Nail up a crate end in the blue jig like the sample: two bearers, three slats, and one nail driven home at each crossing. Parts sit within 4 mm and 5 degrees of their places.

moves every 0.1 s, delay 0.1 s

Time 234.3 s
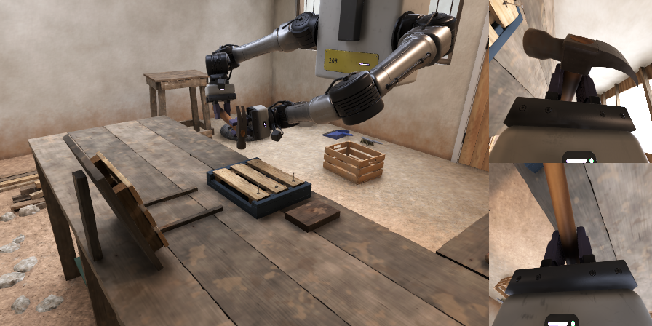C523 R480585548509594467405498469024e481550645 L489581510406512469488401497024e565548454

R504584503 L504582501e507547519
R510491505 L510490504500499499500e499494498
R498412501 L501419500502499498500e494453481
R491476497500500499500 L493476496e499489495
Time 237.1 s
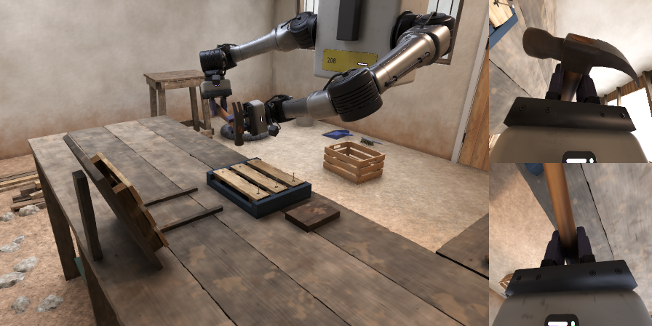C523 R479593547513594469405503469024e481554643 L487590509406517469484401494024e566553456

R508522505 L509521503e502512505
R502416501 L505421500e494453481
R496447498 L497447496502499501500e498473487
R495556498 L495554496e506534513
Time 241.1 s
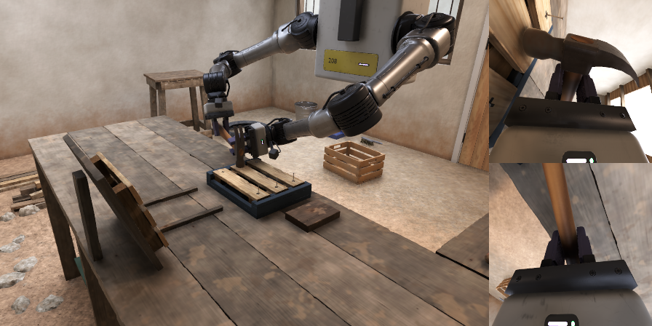C523 R482600549512594469405502470024e483558644 L491597511406515469485401496024e566558458

R495444499 L495442498e496469490
L500488500500500502500e499493498
R505503502500501499500 L504501501
hold
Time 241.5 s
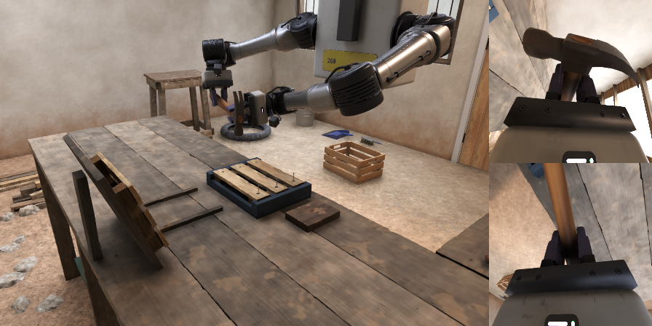C523 R482578549509594468405499469024e480548644 L491576510406514470487401495024e565545453

hold
B505500500
B516499500
B530499501
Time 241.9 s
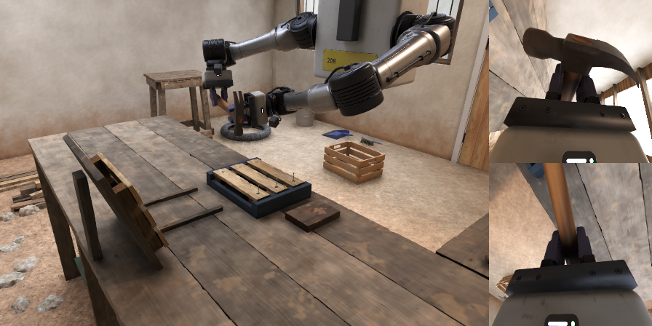C523 R480578547509594468405499469024e477548642 L489576509406514470487401495024e563545451

B538499501
B533498501
B518499500
hold
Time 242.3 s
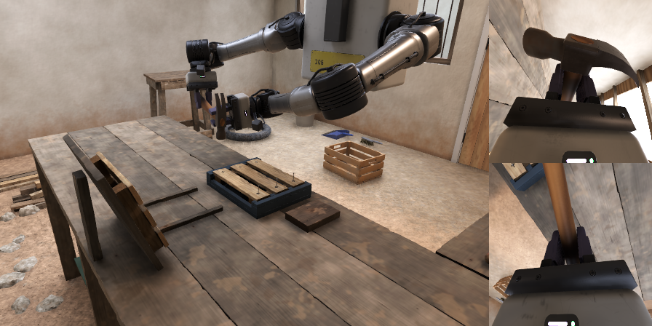C523 R467577538509594468405498469024e466548634 L476574499406513470488401496024e552545443

hold
R501503501501500499500
hold
hold
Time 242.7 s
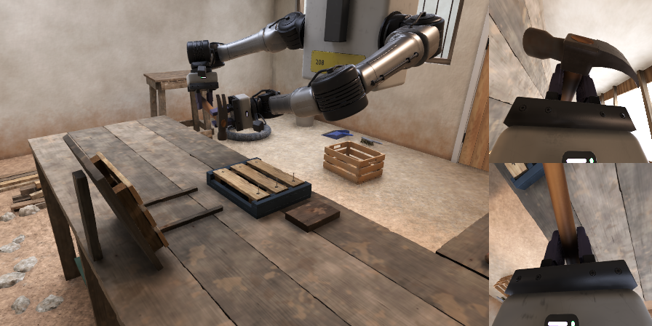C523 R469578539509594468405499469024e467548634 L477575501406513469488401495024e553545444

hold
R501495502500500500500 L500493501500500500500
R500490502499501500500 L499488502499501500500
R499493501 L498491501
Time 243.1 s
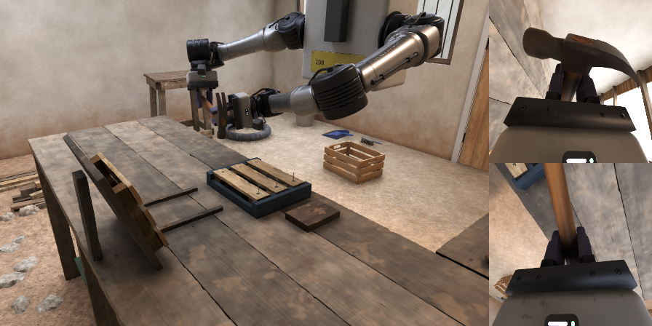C523 R469576539509594468405499469024e467548635 L478573501406513470488401496024e553544444

R499509501 L499507500
R499562499 L499561500e503535512
R499614500 L500613500e507564527
R503556502 L503555502e504532514
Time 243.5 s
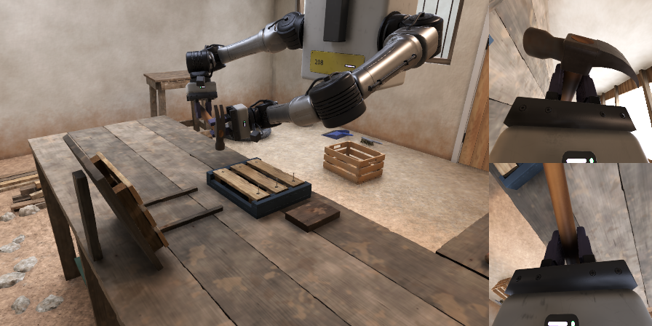C523 R468593539509594467405498470024e469551636 L476590501405513470488401496024e553549445

R503441502 L504441502e495466487
R498398499 L500404499e495447478
R496438498 L497437498e496465489
R500484500 L500482500
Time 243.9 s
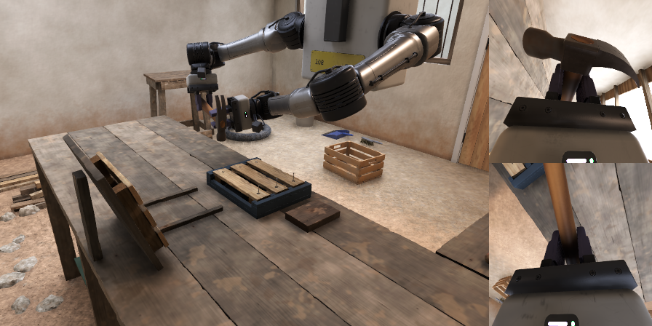C523 R468575539509594467405498469024e467547635 L476572501406513470487401496024e552543443

hold
hold
hold
R496560499 L496560499e503535512
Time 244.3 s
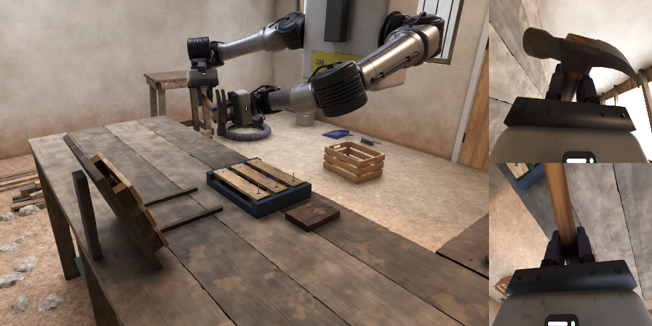C523 R469575540509594467405498469024e467547635 L477572501406513470487401497024e552543443

R497619499 L497619499e508569527
R503562502 L504561502e505536514
R502441502 L503440502e495466487
R496425498 L499430498e497463483
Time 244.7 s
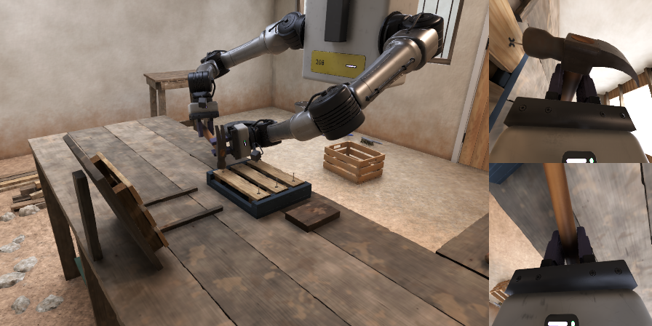C523 R469598540510594467405499469024e471556636 L477595502406513470487401497024e553557449

R495524497500501500500 L495524497e503515505
R503588501 L502588501e507550521
R509514504 L509513504e501507503
R501414501 L504419501e494452481
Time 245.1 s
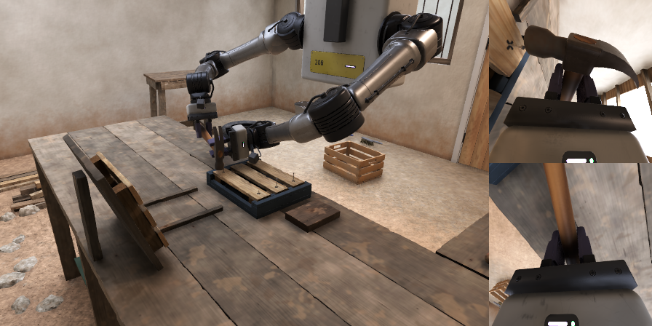C523 R469605540510594468405500470024e471557635 L476599502405512471488401498026e554559449

R494458497 L496458496e498479490
R495568497 L496568497e506540516
R506571504 L507572503
R509466505 L509466504e498480491
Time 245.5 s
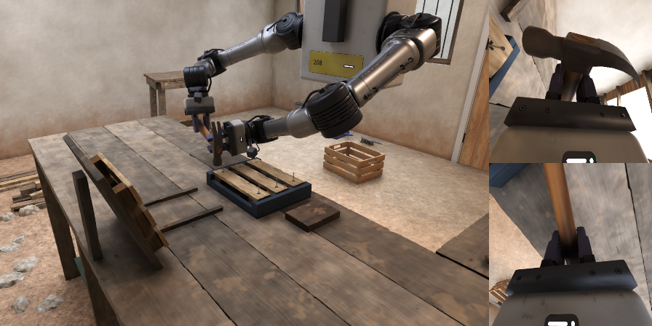C523 R467604539510594468405499470024e470555635 L475601501405513470487401496024e553556448

R497415500 L500415499e495453480
R493499497 L496498497500500500500e501501500
R500590500 L501589499e507551522
R510538505 L510537504e503521508
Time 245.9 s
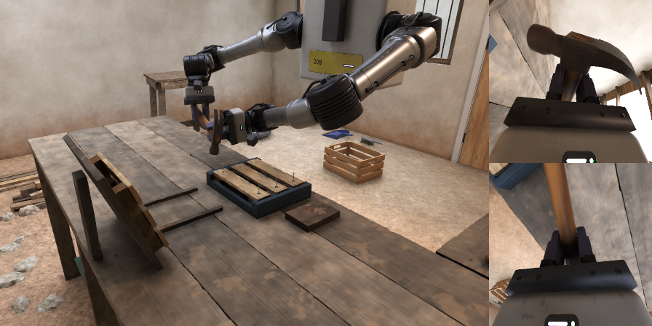C523 R466596538508594467405498470025e469552636 L474593500406514470486401495023e553551446

R504425503 L504423502e494457483
R493438498 L494438497e497469486
R494547497 L493545497e504528512
R506585503501500497500 L506584502e507548520
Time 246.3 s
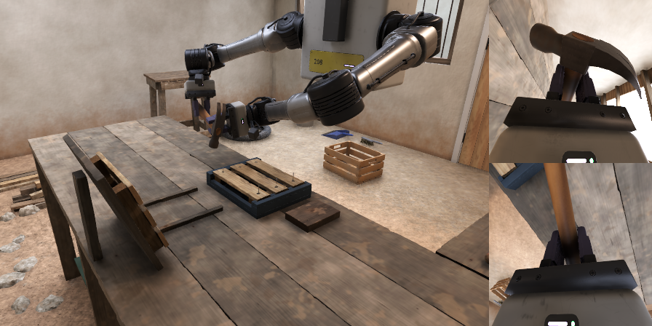C523 R465588538507594467405497470025e469550636 L474585500406514470487401496023e553548445

R510492505 L511491504e499495498
R498412500 L498412499500499500500e493450480
R491477497 L491477496e499489495
R498584498 L497583498e507548520
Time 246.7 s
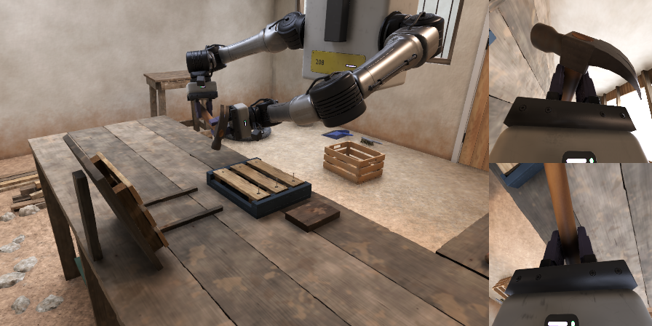C523 R467583539509594467405498469025e469550636 L475580501406514469487401497023e553549446

R510558504 L510557503501500500500e505532512
R508445504 L508443503e496468487
R494425499 L494426497
R491525497500501500500 L490524495e503516506
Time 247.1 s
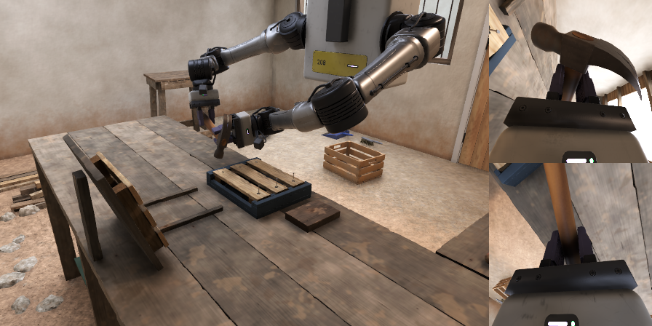C523 R467585539509594467405499470025e469550636 L476582501406515470486401497022e553548446

R503590501501500498500 L503590500e508550520
R512517505 L512516504501500499500e502509502
R502416502 L502415500e494453481
R491457497 L491456495e498478490
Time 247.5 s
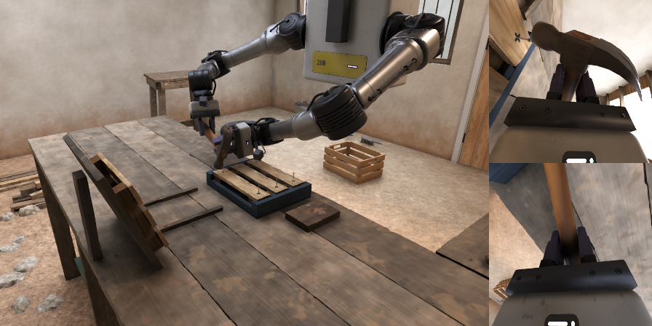C523 R469588540511594468405500470026e469551636 L478585502406516470485401496023e553550446

R494569498 L493569496e506540517
R508574504 L508574502
R511468505500500500500 L511467504500499501500e498482492
R496398500500500502500 L498400498501499501500e494446478
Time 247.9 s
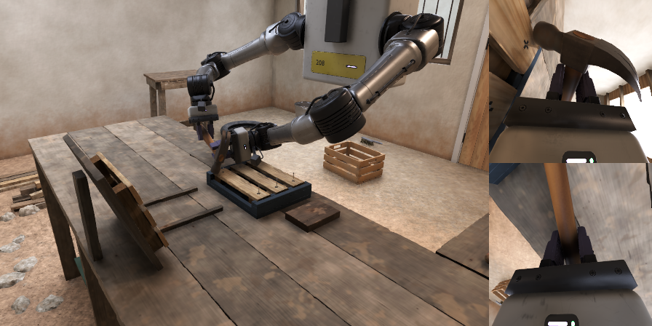C523 R470603540511594468405501470026e471558635 L478600502406515470485401497023e554559450

R491426498 L491424496e496460485
R500479500 L499479498501501501500e500488495
hold
L502501500
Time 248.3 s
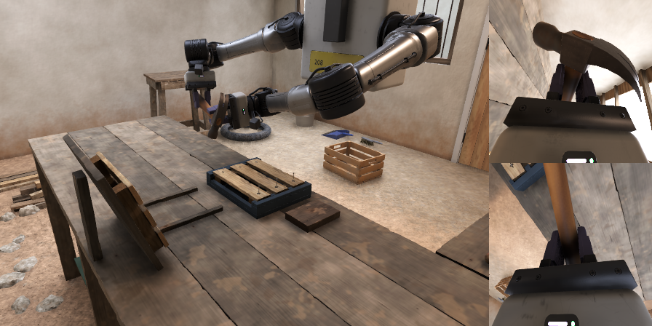C523 R469578540509594467405499470025e467548635 L478575502406514470487401496022e552544444

L495499498500500501510
L496500498500500501507
hold
hold
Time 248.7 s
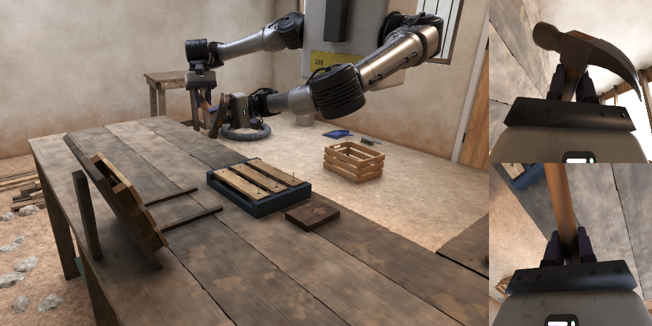C523 R468577539509594467405498470025e467548635 L476574501406513470487401496022e552544444

hold
hold
R499501500501500498500 L499500498
R501501501502499493500 L498501497
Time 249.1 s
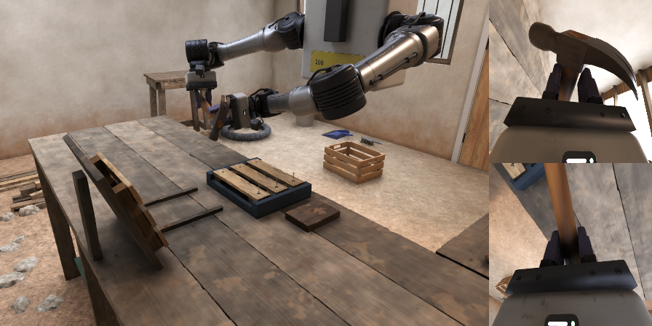C523 R468578539510594468404500470025e467548635 L476575501405513470487401496030e552545444

R501500501504499488500 L497500496
R501499501505500486500 L497500496
R502499500505500486500
R502499501505499486500 L500500499
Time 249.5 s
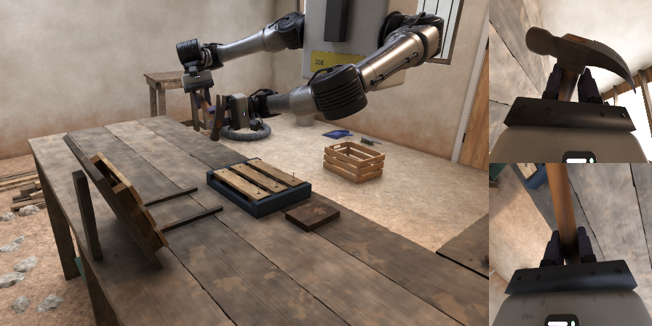C523 R468577540526593472406518472026e466549633 L476575500405513470487401496030e553544443

R502499501505498487500
hold
hold
hold
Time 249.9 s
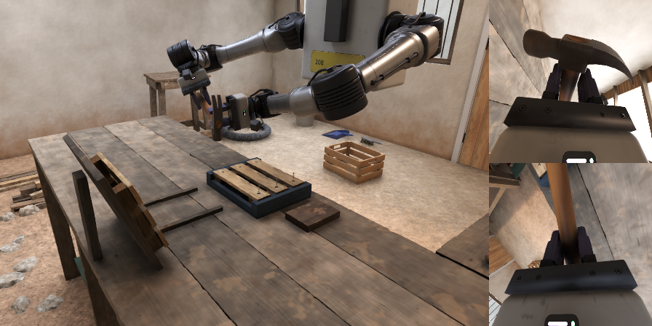C523 R469577540538589477409532473026e466550630 L476575500406513470487401496030e553545443

L500499500500500500470
L499499500
hold
hold
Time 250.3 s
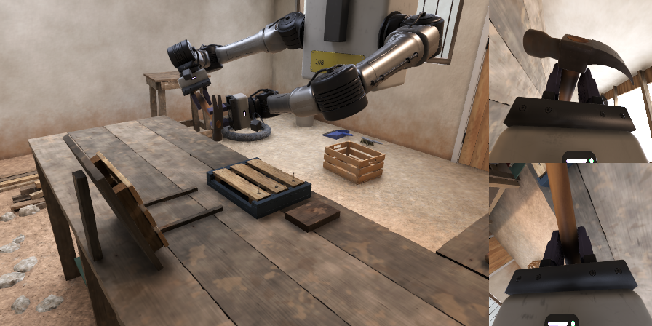C523 R469577540538590477409532472026e466550630 L476575500406514470487401495025e553545443

hold
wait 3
R500500500500499499515
hold
hold
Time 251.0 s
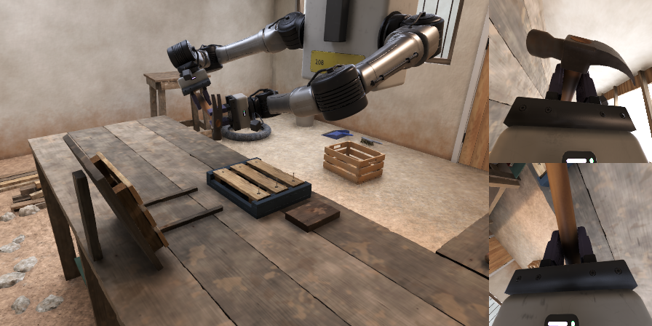C523 R469577540539589477409532472025e466550630 L476575500406514470487401495024e553545443

hold
hold
hold
R500500499499500501500
R499500499498500504500
